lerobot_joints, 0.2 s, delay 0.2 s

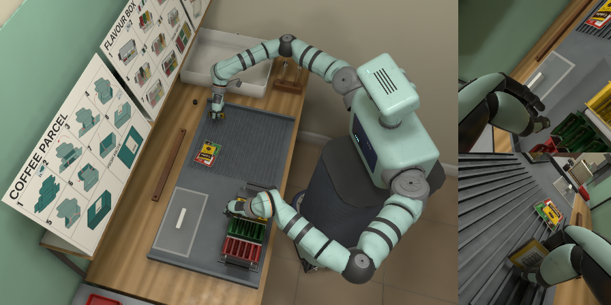R joints 58 78 -52 76 139 -68 -45, 568 -385 31, 0 0 -100, 47 88 0, 2, tips 13 31 105, 18 44 106, 3 46 105. L joints 94 60 -71 98 90 -67 54, 618 118 148, 2 1 -100, -88 48 -1, 9, tips 13 -28 105, 18 -50 105, 3 -50 105. Torso joints 154. Base. Camera 781 581 1343, -14 -50 -85, -97 23 2
{"right_j1.pos": 58.0, "right_j2.pos": 77.9, "right_j3.pos": -51.9, "right_j4.pos": 76.3, "right_j5.pos": 139.2, "right_j6.pos": -67.7, "right_j7.pos": -45.3, "right_grip.pos": 3, "right_thumb_x.pos": 12.8, "right_thumb_y.pos": 30.5, "right_thumb_z.pos": 104.9, "right_index_x.pos": 17.7, "right_index_y.pos": 44.3, "right_index_z.pos": 105.7, "right_middle_x.pos": 3.2, "right_middle_y.pos": 46.0, "right_middle_z.pos": 105.3, "left_j1.pos": 93.5, "left_j2.pos": 59.9, "left_j3.pos": -70.8, "left_j4.pos": 97.8, "left_j5.pos": 89.8, "left_j6.pos": -67.3, "left_j7.pos": 54.1, "left_grip.pos": 11, "left_thumb_x.pos": 12.8, "left_thumb_y.pos": -28.2, "left_thumb_z.pos": 104.8, "left_index_x.pos": 17.8, "left_index_y.pos": -49.6, "left_index_z.pos": 105.3, "left_middle_x.pos": 3.4, "left_middle_y.pos": -50.1, "left_middle_z.pos": 104.8, "t1.pos": 153.9, "forward.pos": 0.0, "left.pos": 0.0, "turn_left.pos": 0.0}

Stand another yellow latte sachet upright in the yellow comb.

{"right_j1.pos": 58.2, "right_j2.pos": 78.2, "right_j3.pos": -51.8, "right_j4.pos": 76.5, "right_j5.pos": 139.3, "right_j6.pos": -67.9, "right_j7.pos": -44.8, "right_grip.pos": 0, "right_thumb_x.pos": 14.8, "right_thumb_y.pos": 47.7, "right_thumb_z.pos": 97.3, "right_index_x.pos": 16.9, "right_index_y.pos": 33.5, "right_index_z.pos": 100.9, "right_middle_x.pos": 4.1, "right_middle_y.pos": 41.3, "right_middle_z.pos": 102.8, "left_j1.pos": 93.5, "left_j2.pos": 59.9, "left_j3.pos": -70.8, "left_j4.pos": 97.8, "left_j5.pos": 89.8, "left_j6.pos": -67.3, "left_j7.pos": 54.1, "left_grip.pos": 11, "left_thumb_x.pos": 12.9, "left_thumb_y.pos": -28.0, "left_thumb_z.pos": 104.9, "left_index_x.pos": 17.8, "left_index_y.pos": -49.7, "left_index_z.pos": 105.3, "left_middle_x.pos": 3.3, "left_middle_y.pos": -49.6, "left_middle_z.pos": 105.0, "t1.pos": 153.9, "forward.pos": 0.0, "left.pos": -0.1, "turn_left.pos": 0.0}
